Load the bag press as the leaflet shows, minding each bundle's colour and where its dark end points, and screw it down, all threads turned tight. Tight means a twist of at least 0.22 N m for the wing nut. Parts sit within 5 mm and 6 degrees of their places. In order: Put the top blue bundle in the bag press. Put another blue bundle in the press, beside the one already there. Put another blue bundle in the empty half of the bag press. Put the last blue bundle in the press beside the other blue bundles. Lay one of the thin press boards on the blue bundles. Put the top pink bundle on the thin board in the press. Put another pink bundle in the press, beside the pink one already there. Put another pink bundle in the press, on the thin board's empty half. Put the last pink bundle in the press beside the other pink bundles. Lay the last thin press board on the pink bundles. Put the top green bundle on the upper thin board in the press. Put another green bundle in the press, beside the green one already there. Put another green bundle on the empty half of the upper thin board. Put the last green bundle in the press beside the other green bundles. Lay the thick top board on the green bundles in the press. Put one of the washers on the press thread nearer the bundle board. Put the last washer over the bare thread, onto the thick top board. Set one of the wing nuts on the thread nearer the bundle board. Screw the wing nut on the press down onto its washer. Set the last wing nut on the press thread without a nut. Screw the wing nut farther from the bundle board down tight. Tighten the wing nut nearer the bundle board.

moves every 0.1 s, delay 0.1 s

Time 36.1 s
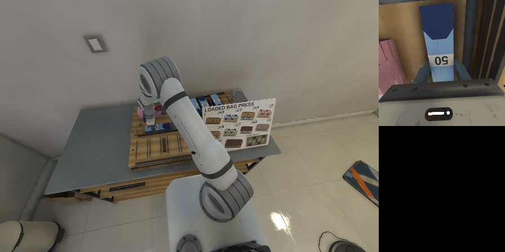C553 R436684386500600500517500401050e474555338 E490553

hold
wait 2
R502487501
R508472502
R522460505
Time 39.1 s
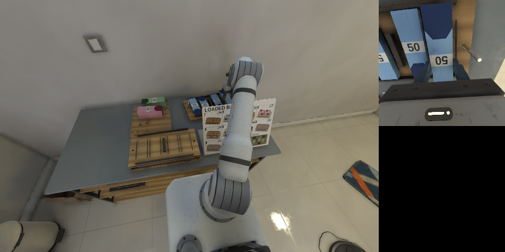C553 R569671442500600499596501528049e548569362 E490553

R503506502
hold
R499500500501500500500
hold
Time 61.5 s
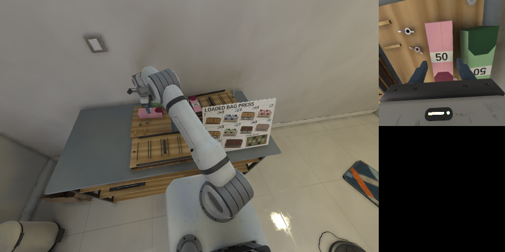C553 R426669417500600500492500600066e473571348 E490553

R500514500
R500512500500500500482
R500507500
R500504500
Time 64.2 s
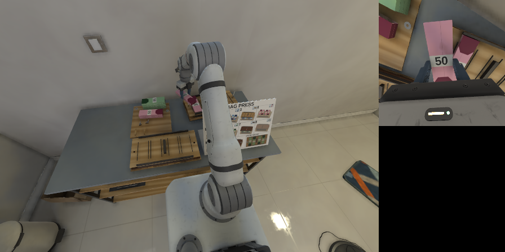C553 R497652432499600500582500557050e513550351 E490553

R563506513500524499500
R556518512500518499500
R546530510500511500500
R528534506500505500500
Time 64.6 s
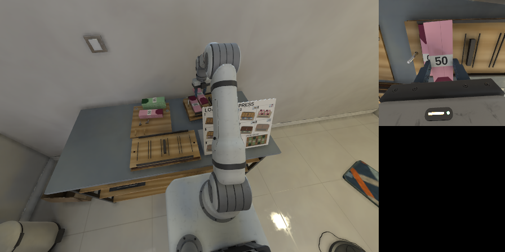C553 R520657436500600500595500530050e524555356 E490553

R513530502
R503517500
hold
hold
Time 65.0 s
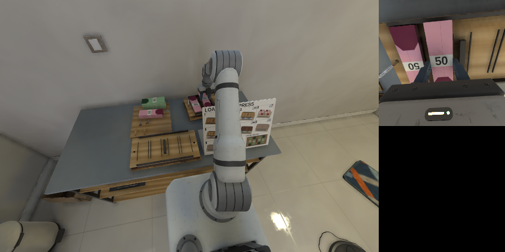C553 R526667437500600500596500527050e526559359 E490553

hold
hold
hold
R499504499
R499508499
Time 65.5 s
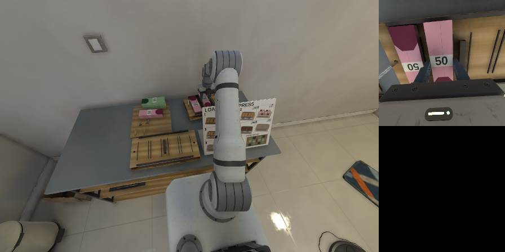C553 R526667437500600500596500527050e525559359 E490553

R500511499
R500510500
R500508499
R500505500500500500511
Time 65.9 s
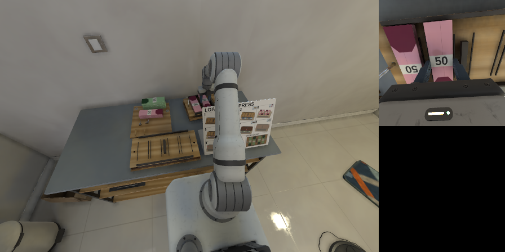C553 R526671437500600500596500527050e525561360 E490553

R500502500
hold
hold
hold
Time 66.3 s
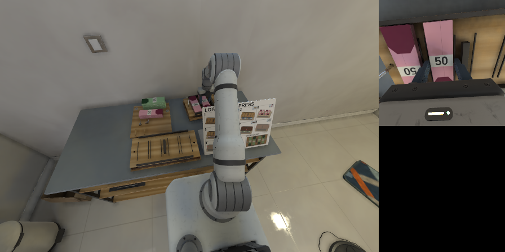C553 R526672437500600500596500527061e525561360 E490553

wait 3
R500489499
R499476499
R491462498
R480458496500502500506
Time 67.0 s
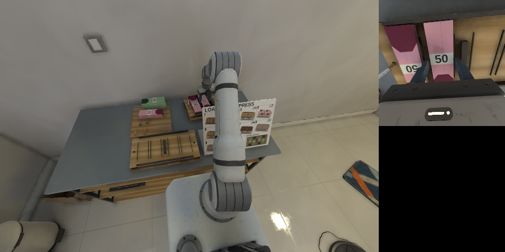C553 R525666437500600500596500527061e525557357 E490553

R462465493500511500500
R448477489500521500500
R438490487500529500500
R435497486499533500500
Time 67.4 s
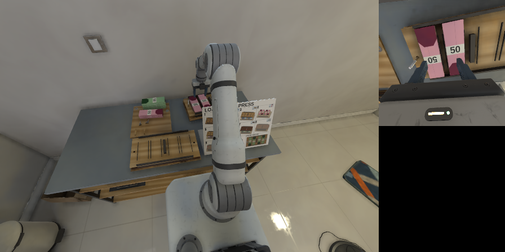C553 R509654434500600500600500509067e516551352 E490553

R435500486499537501500
R436500487500539501500
R436499487500541500500
R435499486500542500500
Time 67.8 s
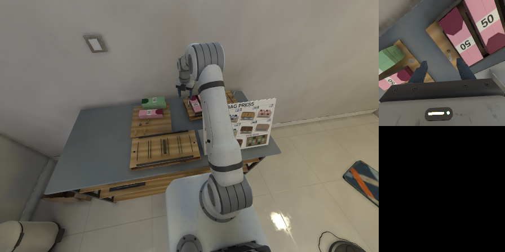C553 R483654429500600500591500459067e503551350 E490553

R435500486500542501500
R435500487500541501500
R436500487500539501500
R436501487500537500500
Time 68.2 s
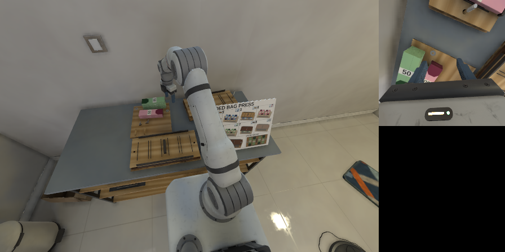C553 R457654424500600500554500416067e490555348 E490553

R437507486500534500500
R440515487500529501500
R452532490500519501500
R466543493500510501500
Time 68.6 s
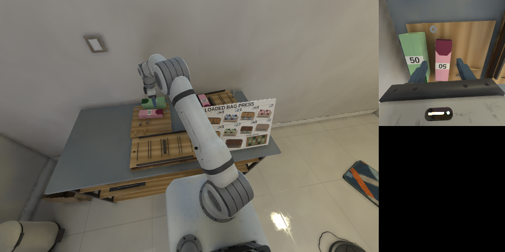C553 R433658419500600500513500401067e477564347 E490553

R482544496
R492534499
R499518499
hold
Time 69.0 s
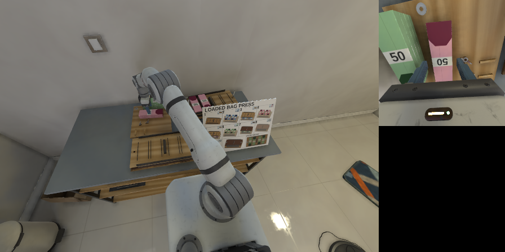C553 R426673417500600500508500400067e473573349 E490553

hold
hold
hold
R501506500
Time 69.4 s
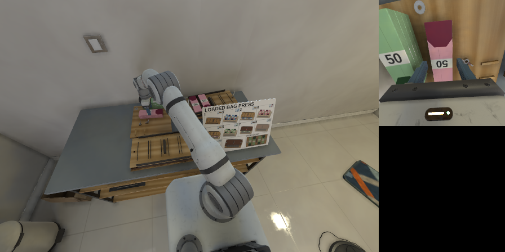C553 R426674417500600500508500400067e473573349 E490553

R501511500
R501514500
R500511500500501500481
R500508500
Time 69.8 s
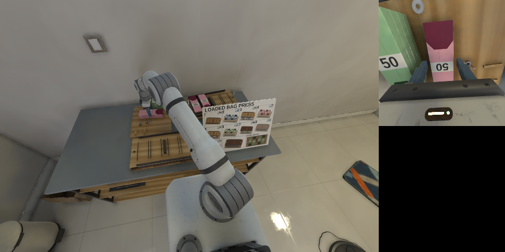C553 R426678417500600500508500400067e473575350 E490553

R500504500
R500502500
hold
hold
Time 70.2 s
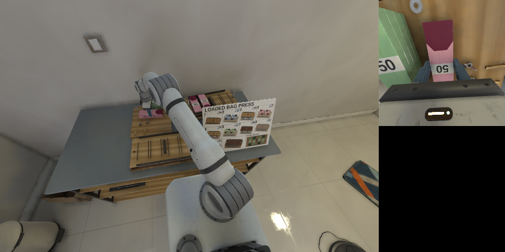C553 R426680417500600500507500400050e472576350 E490553

R500500500
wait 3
R500489500
R501476500
R505460501
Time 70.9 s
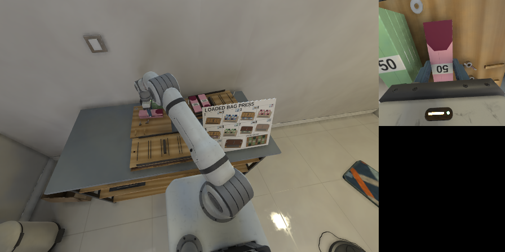C553 R426676417500600500507500400049e473574349 E490553

R513453502500499500500
R527453506500497500500
R542459510500494500500
R554470512500487499500
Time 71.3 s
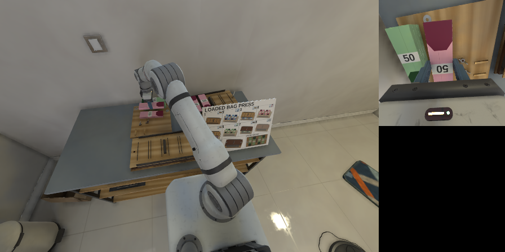C553 R436658420499600500512500401049e480561347 E490553

R560480513500480499500
R562490513500474500500
R563495514500471500500
R563498514500469500500
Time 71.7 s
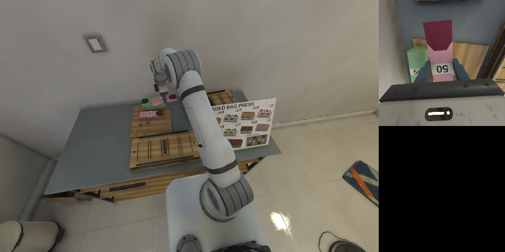C553 R460653425499600500543500410049e493553348 E490553

R563499514500468499500
R564500514500466499500
R564499514500465499500
R563499514500465500500
